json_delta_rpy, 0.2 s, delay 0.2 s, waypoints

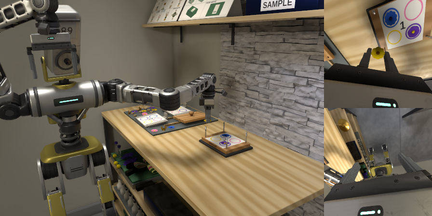R 337 -52 452, 0 0 -100, 0 -100 0, 110. L 211 650 118, -1 0 -100, 86 -52 -1, 37. Base. Camera 1220 -124 571, -85 43 -29, 46 89 -4

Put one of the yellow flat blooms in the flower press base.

{"right": {"position": {"x": 0.0, "y": 0.0, "z": -0.1}}, "left": {"position": {"x": 65.5, "y": 4.7, "z": -48.9}, "rotation": {"roll": 0.0, "pitch": -0.2, "yaw": -0.5}, "grip": 0.32}, "base": {"forward": -0.6, "left": 0.0, "turn_left": 0.0}}
